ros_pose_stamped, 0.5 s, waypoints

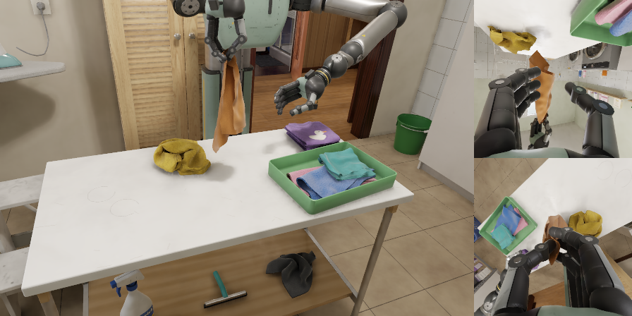R 549 -275 1164, 13 0 -99, -55 -83 -7, 0, tips 0 -4 142, 23 3 144, 0 13 148, -23 3 144. L 510 -59 980, 25 -88 -41, 96 28 0, 40, tips 0 29 145, 23 -28 146, 0 -28 147, -23 -29 146. Base. Camera 1327 -592 1374, -78 36 -51, 40 92 3
right_pose: {position: {x: 0.5486, y: -0.2747, z: 1.1641}, orientation: {x: -0.954, y: 0.291, z: -0.065, w: 0.018}}
right_gripper: {position: 0.0000}
right_thumb: {thumb_x: 0.0000, thumb_y: -0.0037, thumb_z: 0.1423}
right_index: {index_x: 0.0230, index_y: 0.0029, index_z: 0.1438}
right_middle: {middle_x: 0.0000, middle_y: 0.0128, middle_z: 0.1475}
right_ring: {ring_x: -0.0230, ring_y: 0.0030, ring_z: 0.1444}
left_pose: {position: {x: 0.5097, y: -0.0589, z: 0.9802}, orientation: {x: 0.505, y: 0.669, z: -0.327, w: 0.436}}
left_gripper: {position: 0.0396}
left_thumb: {thumb_x: 0.0000, thumb_y: 0.0291, thumb_z: 0.1445}
left_index: {index_x: 0.0230, index_y: -0.0279, index_z: 0.1464}
left_middle: {middle_x: 0.0000, middle_y: -0.0282, middle_z: 0.1467}
left_ring: {ring_x: -0.0230, ring_y: -0.0286, ring_z: 0.1464}
base: {forward: 0.0000, left: 0.0000, turn_left: 0.000}

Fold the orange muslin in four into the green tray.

right_pose: {position: {x: 0.5464, y: -0.2751, z: 1.1640}, orientation: {x: -0.988, y: 0.140, z: -0.068, w: 0.007}}
right_thumb: {thumb_x: 0.0000, thumb_y: 0.0024, thumb_z: 0.1387}
right_index: {index_x: 0.0230, index_y: 0.0031, index_z: 0.1441}
right_middle: {middle_x: 0.0000, middle_y: 0.0026, middle_z: 0.1440}
right_ring: {ring_x: -0.0230, ring_y: 0.0030, ring_z: 0.1442}
left_pose: {position: {x: 0.5096, y: -0.0591, z: 0.9800}, orientation: {x: 0.508, y: 0.670, z: -0.323, w: 0.434}}
left_gripper: {position: 0.0394}
left_thumb: {thumb_x: 0.0000, thumb_y: 0.0295, thumb_z: 0.1446}
left_index: {index_x: 0.0230, index_y: -0.0276, index_z: 0.1465}
left_middle: {middle_x: 0.0000, middle_y: -0.0272, middle_z: 0.1462}
left_ring: {ring_x: -0.0230, ring_y: -0.0284, ring_z: 0.1464}
base: {forward: 0.0000, left: -0.0001, turn_left: 0.000}
